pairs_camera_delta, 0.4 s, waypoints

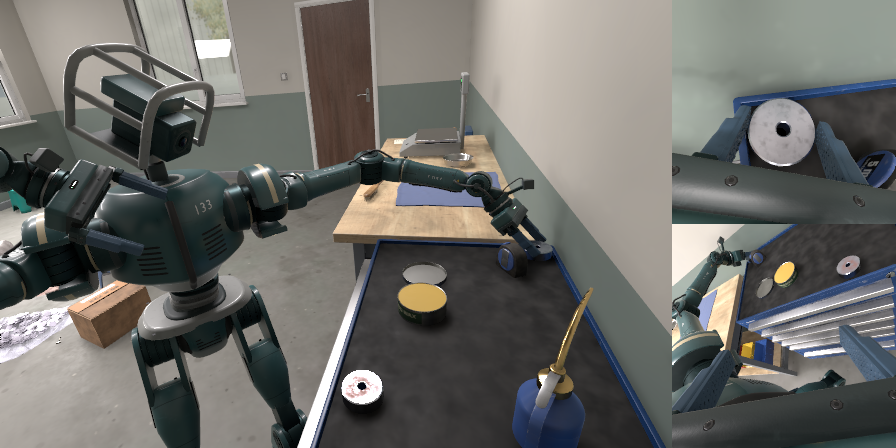R -306 -9 590, 86 33 39, 0 76 -65, 110. L 505 52 911, 65 75 -14, -59 38 -71, 68. Camera 509, -9 -90 -42

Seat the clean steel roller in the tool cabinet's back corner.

R: position x=-1 y=+0 z=+0 | L: position x=+1 y=+6 z=+3 rotation rx=-0.1 ry=+0.1 rz=-0.2 grip=-10
